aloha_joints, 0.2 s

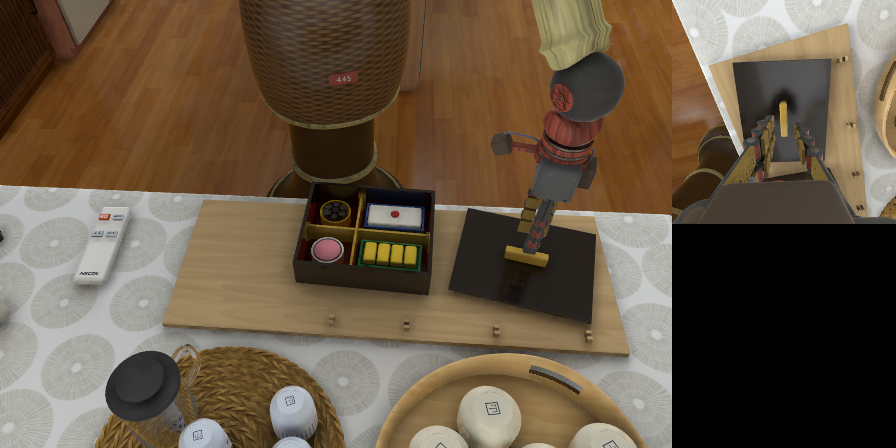R joints -18 43 29 69 0 39 -43, 672 210 93, 0 0 -100, 87 -49 0, 30. Torso joints 264. Camera 1172 -175 792, -64 9 -76, 19 98 -4
[-0.316, 0.749, 0.500, 1.212, -0.002, 0.677, -0.743, 0.23, 0.264]

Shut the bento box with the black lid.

[-0.319, 0.783, 0.509, 1.195, -0.005, 0.645, -0.728, 0.23, 0.264]
